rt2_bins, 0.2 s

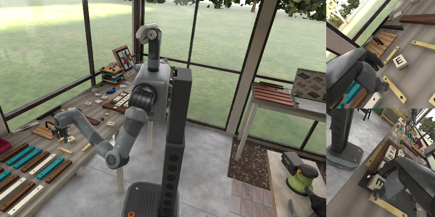R 234 -645 882, -4 1 -100, 29 96 0, 35, tips 18 20 124, 26 72 125, 6 71 124, -14 43 57. L 551 120 935, 0 0 -100, -81 59 0, 45, tips 17 -16 124, 26 -77 125, 6 -78 125, -13 -40 67. Base. Camera -53 1026 1744, 3 -86 -51, -99 -8 8

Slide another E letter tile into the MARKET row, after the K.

0 131 139 127 128 128 128 201 127 120 130 128 132 128 128 132 129 128 128 128 128 128 128 128 128 128 136 128 128 128 128 128 128 128 128 128 128 128 128 128 128 128
